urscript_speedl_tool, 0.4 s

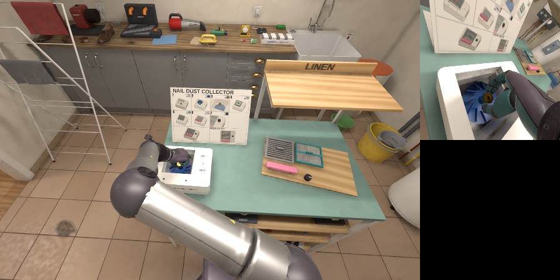R -144 788 515, 0 100 -1, 82 1 58, 31, tips 15 24 125, 24 69 125, 7 70 126, -9 40 66, -21 39 59. Base. Camera 846, 0 76 64, 100 0 0

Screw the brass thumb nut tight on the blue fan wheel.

speedl(in_tool([-0.001, -0.001, 0.000, -0.02, 0.00, -1.94]), a=5)
rq_move(173)
set_thumb([0.000, 0.000, 0.000])
set_index([0.000, 0.000, 0.000])
set_middle([0.000, 0.000, 0.000])
set_ring([0.000, 0.000, 0.000])
set_little([0.000, 0.000, 0.000])
set_base([0.000, 0.000, 0.000])
